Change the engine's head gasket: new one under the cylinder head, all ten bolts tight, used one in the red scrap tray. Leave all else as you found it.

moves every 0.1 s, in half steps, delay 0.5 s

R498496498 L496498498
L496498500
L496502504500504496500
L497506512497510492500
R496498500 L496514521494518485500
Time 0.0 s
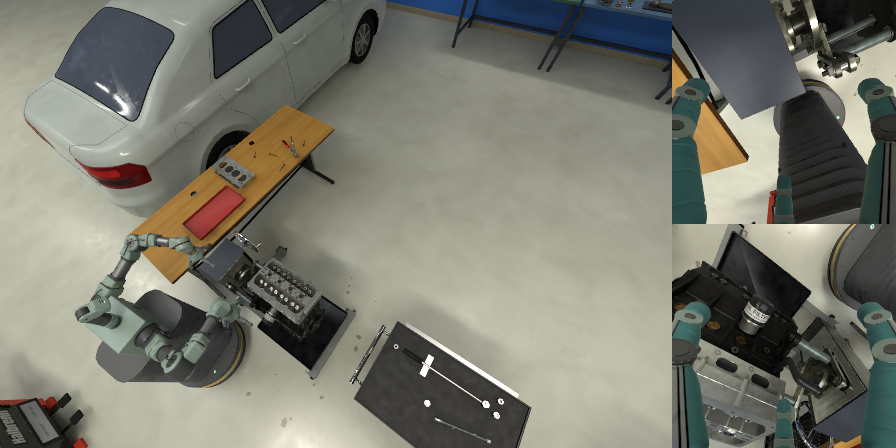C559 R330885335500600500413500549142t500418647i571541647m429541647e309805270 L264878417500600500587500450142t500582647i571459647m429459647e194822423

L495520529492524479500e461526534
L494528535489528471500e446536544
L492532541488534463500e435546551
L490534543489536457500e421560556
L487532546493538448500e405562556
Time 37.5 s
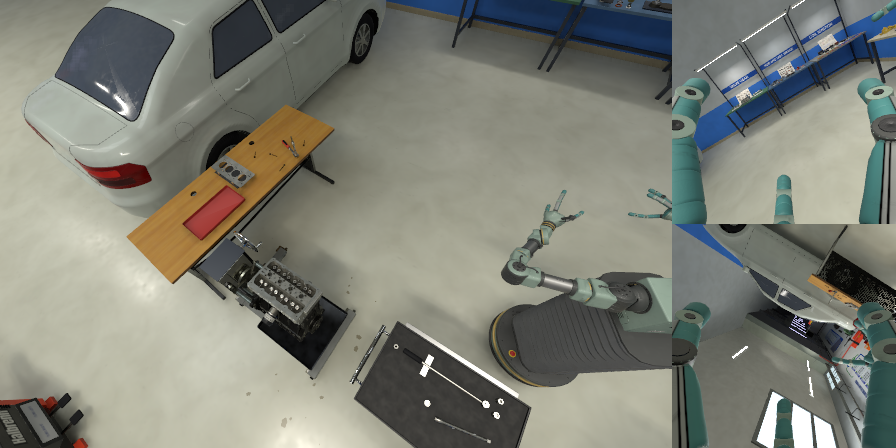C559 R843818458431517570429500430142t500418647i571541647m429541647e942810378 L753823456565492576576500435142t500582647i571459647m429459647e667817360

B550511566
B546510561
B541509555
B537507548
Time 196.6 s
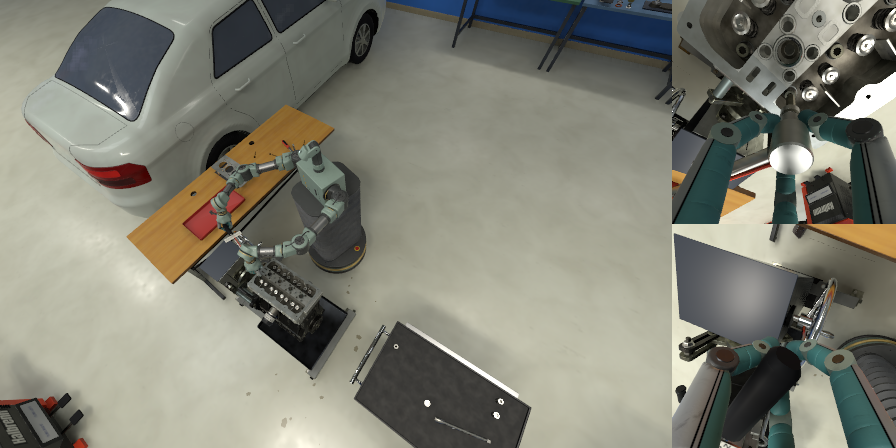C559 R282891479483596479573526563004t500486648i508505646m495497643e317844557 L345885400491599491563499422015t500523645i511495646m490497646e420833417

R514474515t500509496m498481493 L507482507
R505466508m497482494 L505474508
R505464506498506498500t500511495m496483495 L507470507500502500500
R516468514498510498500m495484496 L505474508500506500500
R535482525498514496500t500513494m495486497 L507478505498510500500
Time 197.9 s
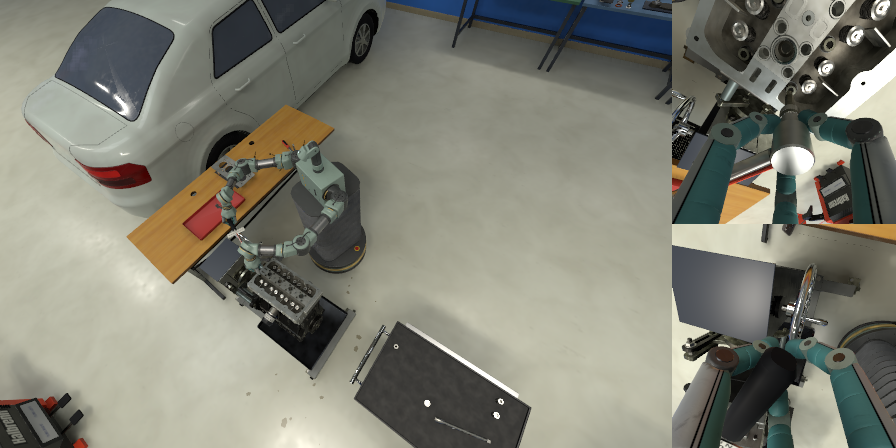C559 R292887487483596479581526552005t500487648i509505646m492496644e316841568 L346880401489599490553497415015t500523645i510495645m489497646e423831416

R632512534497540492500 L506494501498536496500
R634514528497540492500m500492498 L506496501498536496500
R637514522495540494500t500509496m500493498 L506494501495536494500i474523475m529525469
R638512514495540494500m501493498 L506496503495536494500
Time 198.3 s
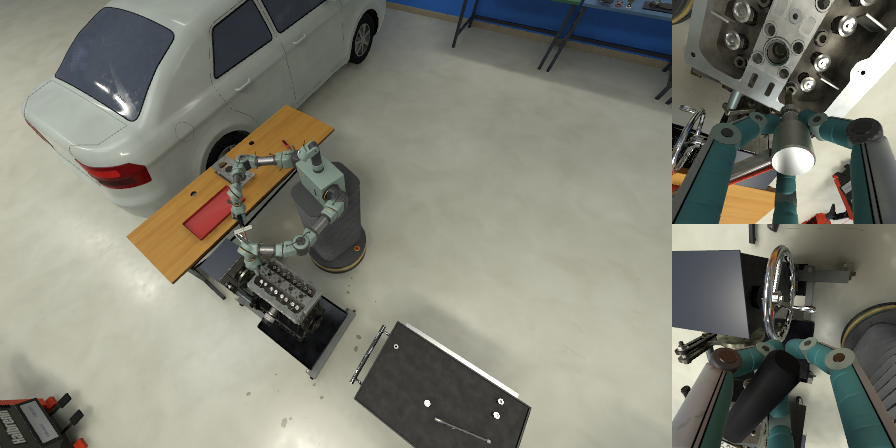C559 R306890495482596480589525539004t500491646i509505646m489499646e315840577 L346880401490599490539495408015t500523645i510495645m489497646e423831416

R640510508495540492500t500508497m502494498 L506494503495536494500
R639510500497538492500t500507497m502494498 L506494503496536496500
R638510492497538492500t500506497m502494498 L506494501496536496500
R633508486497536494500t500505497m503494497 L506496501496534496500
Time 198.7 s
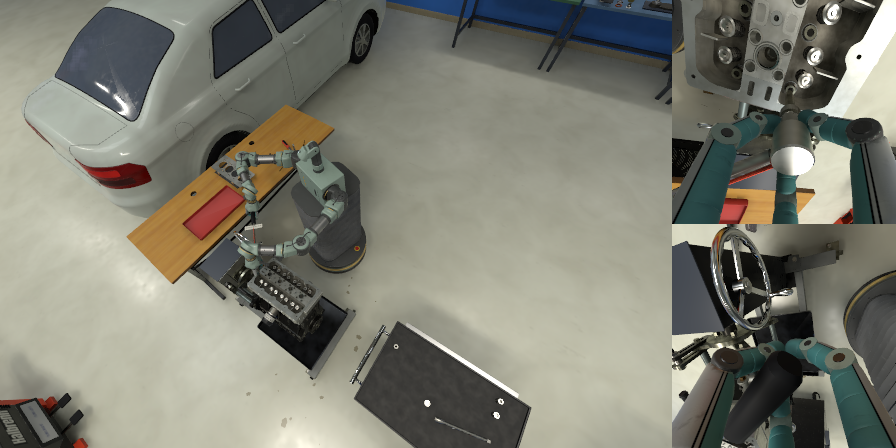C559 R328893501481596482596523518004t500493645i509505646m488502648e316836578 L347880402490599491518493402015t500523645i510495645m489497646e423832416

R611504484497532494500e544472379 L506496501498528496500
R581502487498524496500t500504497m503495497 L504494502498520498500
R553500492498516496500t500503498 L504492502498514498500
R538498496498512496500t500502499m503495498 L502492504498510498500
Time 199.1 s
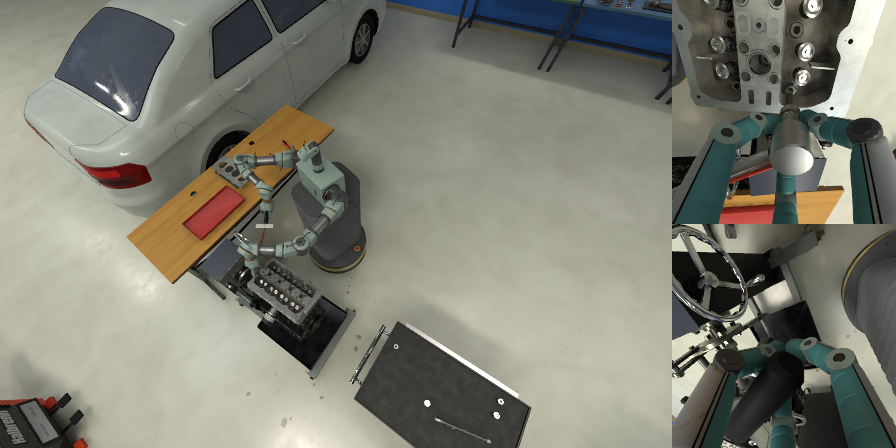C559 R354896502480597484598519493003t500493646i509505646m489504647e319827558 L347880402491599490493490401015t500523645i510495645m489497646e422834416

R524496499m503496498 Li475523476m530525469
Rt500502499
R504496504t500501499m504496498
hold
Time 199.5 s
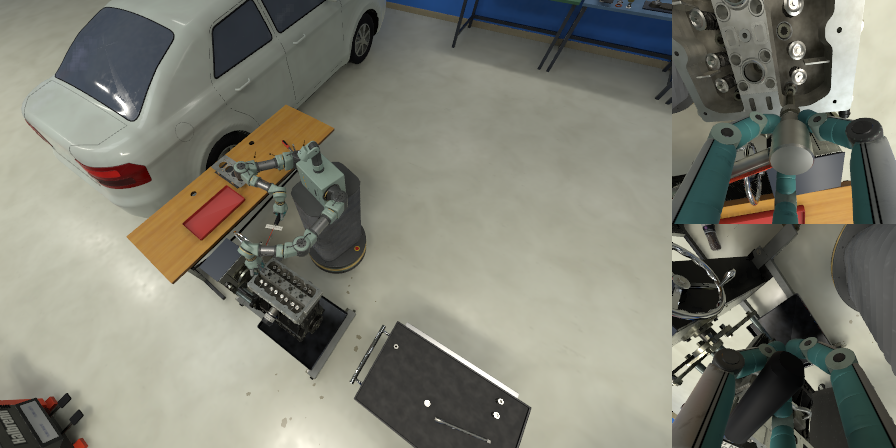C559 R370897500479597486596517478003t500493645i509505646m490504647e324822542 L348880401492599490478489403015t500523645i510495645m489497646e422834416

Rm504497498
Rt500501500
Rm503498499
R502500502498500502500 L504498502500500502500
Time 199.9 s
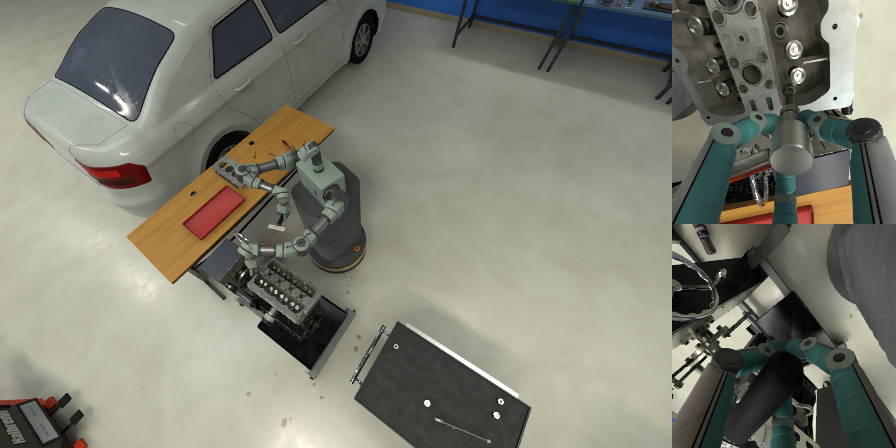C559 R375898498480597486595515473003t500492646i509505646m491503646e327821537 L348880402492599490473488404015t500523645i510495646m489497646e422834416

R502506502498500504500 L504502502500500504500
R502510500t500502499m502498499 L504506500
R502510500 L502506500498500504500
R502508500m502499499 L502504500t499465478m531524468
R500506502t500501499m501499499 L500502502
R500504502 L500502504500500500500
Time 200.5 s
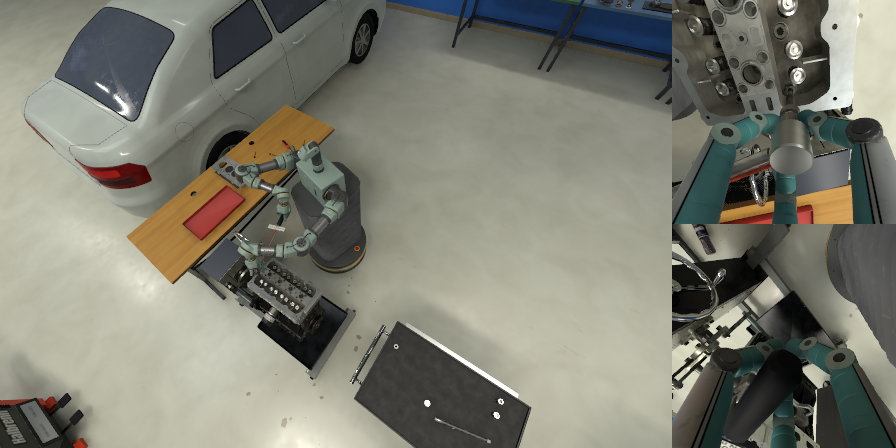C559 R375898498480597486595516473003t500490647i509505646m492504646e327821537 L348880402492599490473488404015t500523645i510495646m489497646e422834416

R500504502 L500504504
R500506502 L500508502
R500508502m500498500 L502512502
R500506500 L502512500
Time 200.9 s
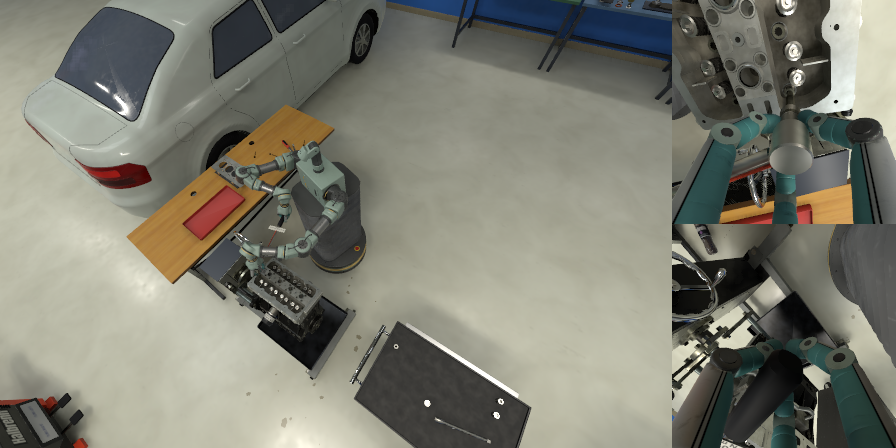C559 R375901498479597486595517473003t500490647i509505646m492505646e328823535 L348883401490599490474487404015t500523645i510495646m490496646e424836415

R500502500m499497500
Rt500502499
hold
hold
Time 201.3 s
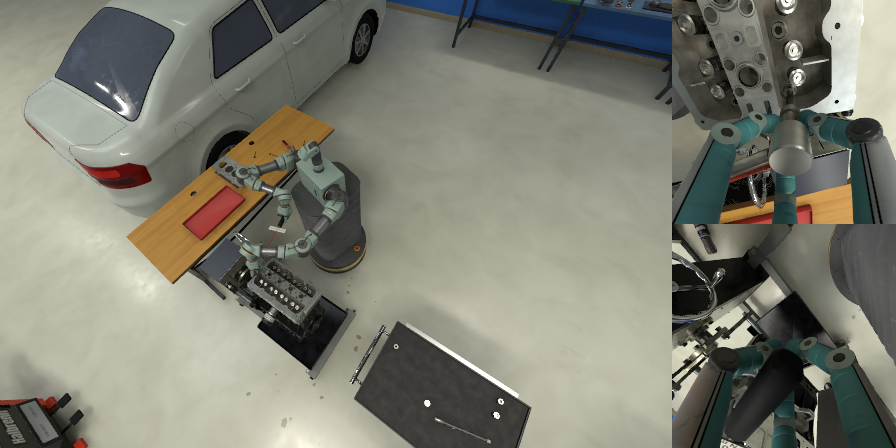C559 R375903498479597486595517473004t500489647i509505646m492505646e327825535 L348883401489599490474487404015t500523645i510495646m490496646e423837415

R502484502 L502500500
R504474504t500503499 L504490502t499466479i476524476
R504468504 L504482504
R505470506 L505476506
R505476508m499497499 L505474508
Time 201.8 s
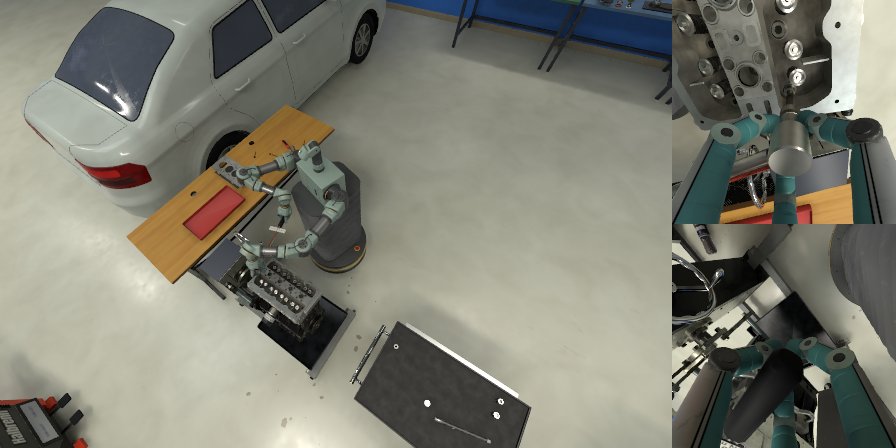C559 R375904498479597486595517473005t500489647i509505646m492505647e327826535 L348883401489599489474487404014t500523645i511495646m490496646e423837415

R505484508
hold
hold
Rm499496500 L502496502
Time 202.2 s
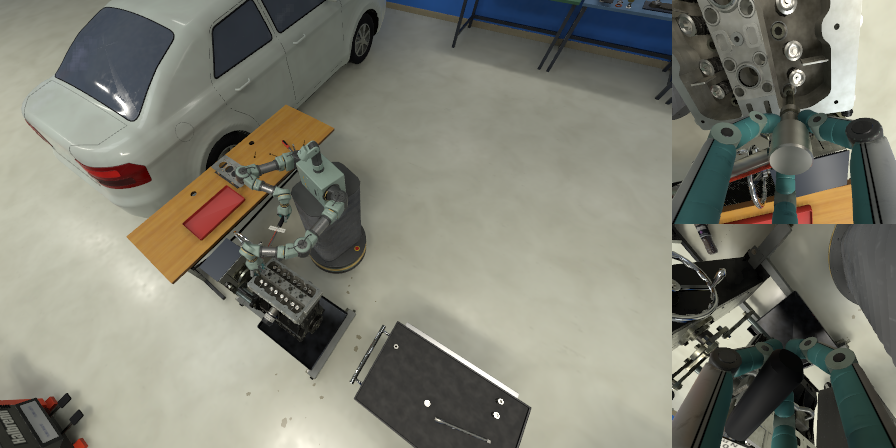C559 R375901498479597486595517473004t500490647i509505646m492506647e328823535 L348883401490599490474488404015t500523645i511495646m490496646e423837415

hold
R502496502 L502498502
R502496502502502500500 L502502502502502500500
R502500502 L502504502
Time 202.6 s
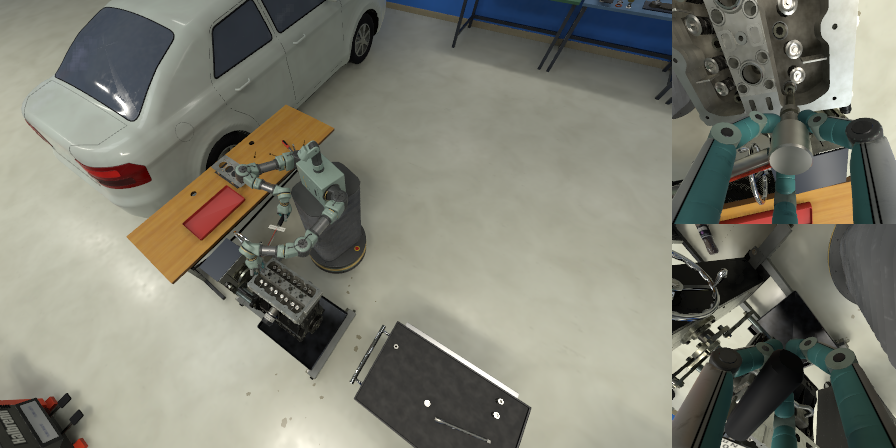C559 R375899499479597486595517473005t500490646i509505646m491506646e328821535 L348880402490599490474488404015t500523645i511495646m490496646e423835415

R500504502 L500506502
R500506500m500495499 L500504502
R500504500 L500504502
R500504502498500500500t500502500 L502502502
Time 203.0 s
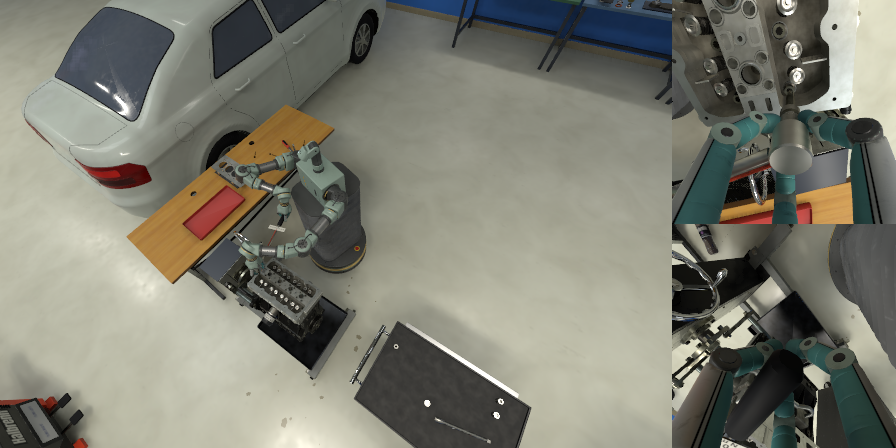C559 R375899498479597486595517473005t500490647i509505646m491506647e328821535 L348881401490599490474488404015t500523645i511495646m490496646e423835415

R500506502 L502504502t499465478m531524467
R500508502t500502499 L502508502
R500508500 L500512500
R500504500 L500512500
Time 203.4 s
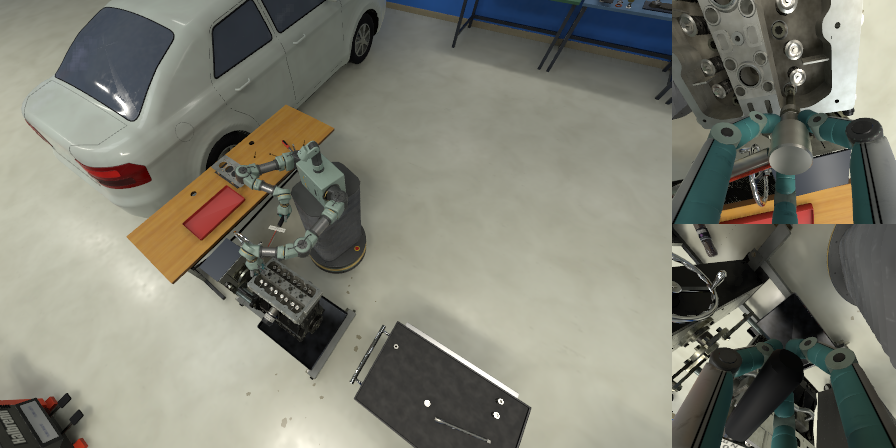C559 R375900498479597487595517472005t500490647i509505646m491506647e328822535 L348883401490599491473489404015t500523645i511495646m490496646e423837415

L502512500500500498500
L502512498t499466479
hold
Rt500503498
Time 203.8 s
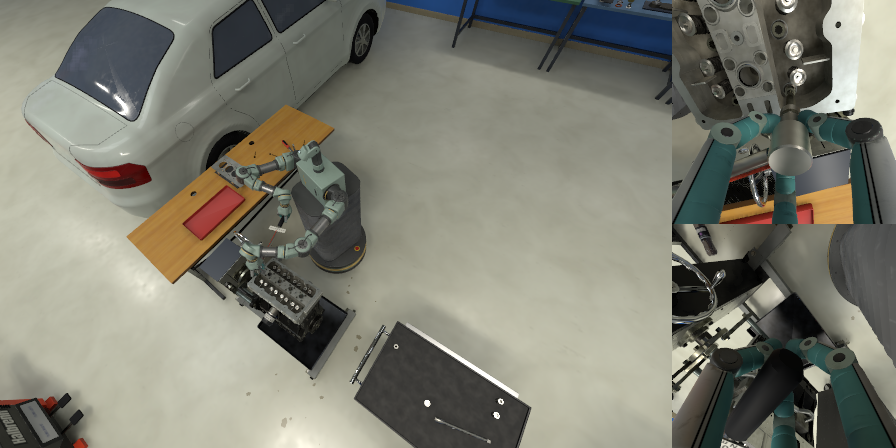C559 R375902498479597487595517473005t500489647i509505646m491505647e328824535 L348883401490599491473488404015t500523645i511495646m490496645e423837415

hold
R500490500 L502506498
R500486500t500503499e495498509 L502502498
R500486500 L502500498
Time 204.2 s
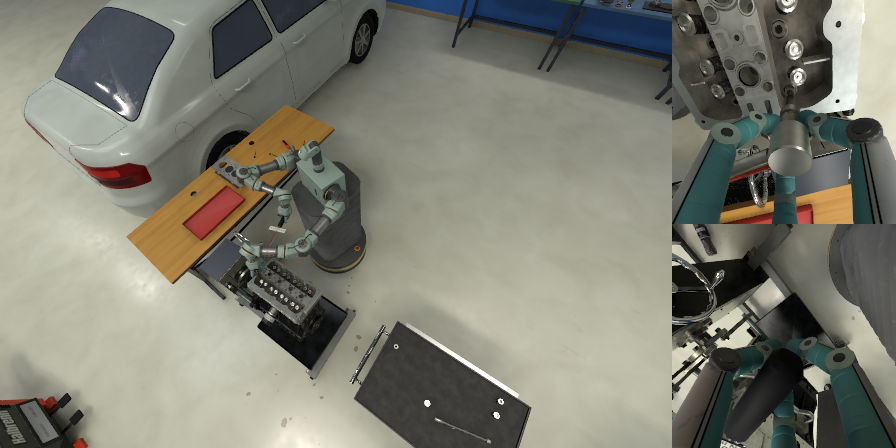C559 R375903498479597487595517473005t500489647i509505646m491505647e328825535 L348883401490599490473488404014t500523645i511495646m490496645e423837415

R502490500
Rm499496499 L504502500
L506502499
R504496502
L506502501
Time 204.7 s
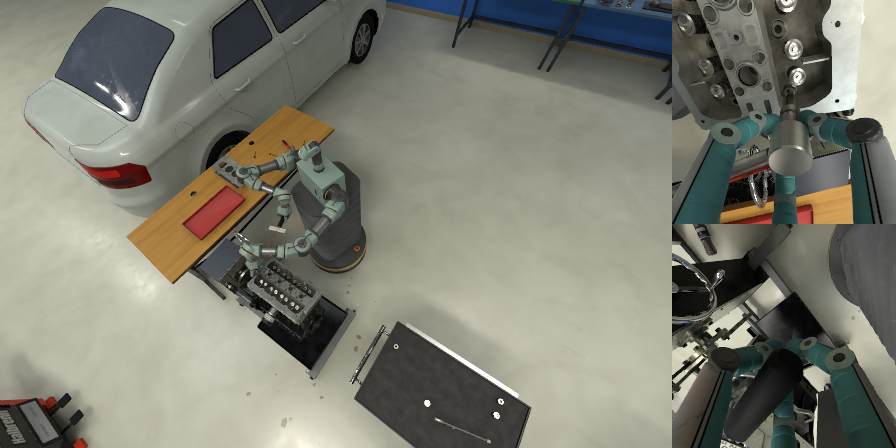C559 R375902498479597487595517473005t500489646i509505646m491505647e327824535 L348883401490599490473488404015t500523645i511495646m490496645e422837416

R504496504
R502496504 L504502504
R501496506t500504498
L503502506
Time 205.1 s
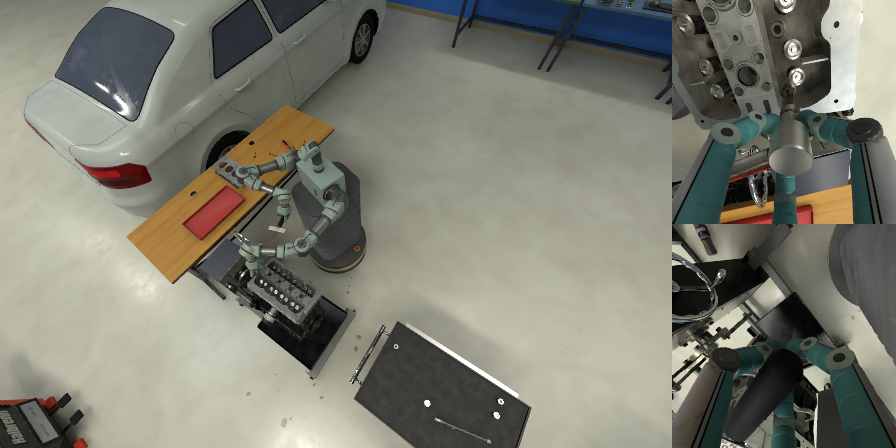C559 R375901498479597487595517473004t500489647i509505646m491505646e327824535 L348883401490599490473488404015t500523645i511495646m490496645e422837416

R498494504 L500502504
Rt500503499 Lt499466479i477524477m532524467
R498494500 L498500502
L500500500
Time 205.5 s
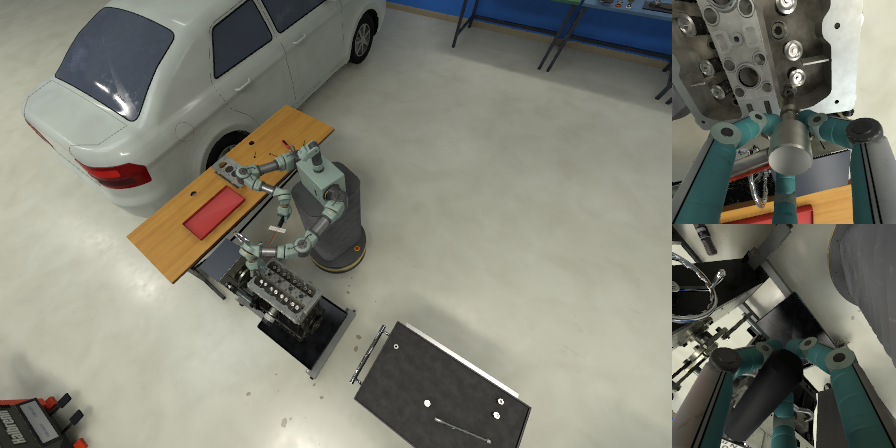C559 R375901498479597487595517473005t500490647i509505646m491505646e328824535 L348883401490599490473488404015t500523645i511495646m490496645e423837415

R500494498
R502494498 L504502498
R504494498
R506496497 L506502497
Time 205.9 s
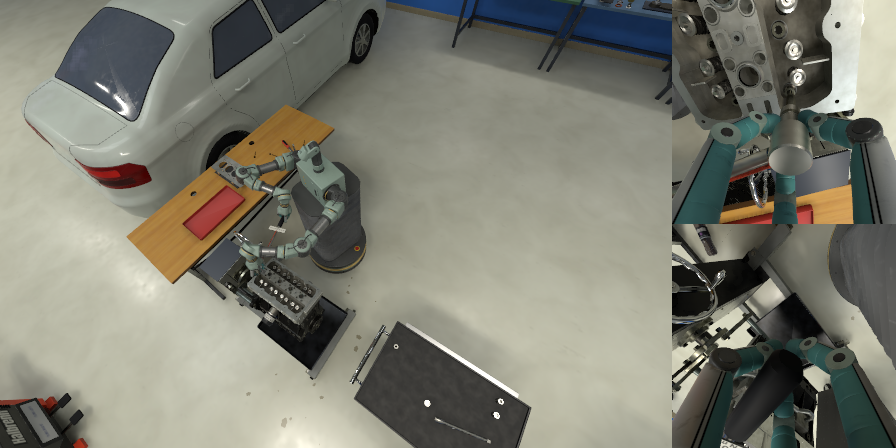C559 R375901498479597487595517473005t500490646i509505646m491505646e327824535 L348883401490599490473488404015t500523645i511495646m490496645e423837415

R506496499 L508502499t499466479
R506496501 L508502501
R505496506m500496500 L508502503
L505502508t499466479
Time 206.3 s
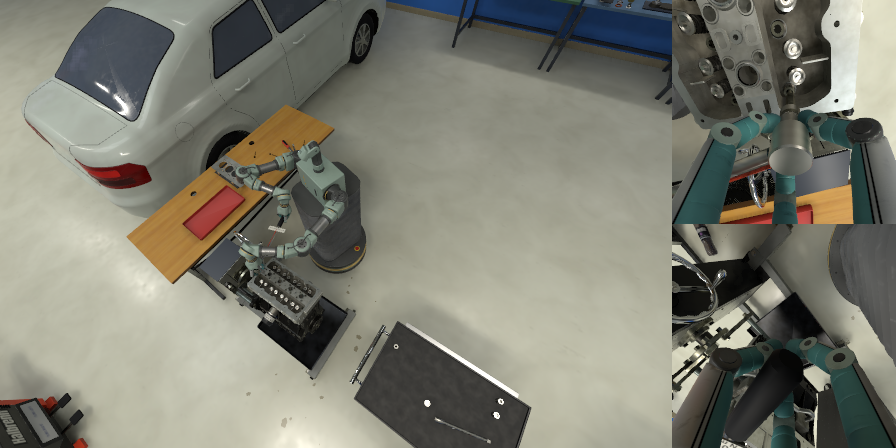C559 R374901498479597487595517473004t500490647i509505646m491505646e327824535 L347883401490599490473488404015t500523645i511495646m490496645e422837416

R501496508 L503502508t499465479
R499496508 L499502508t499466479
R497496506 Lt499466479
R496496504 L496500504t499466479m532524466
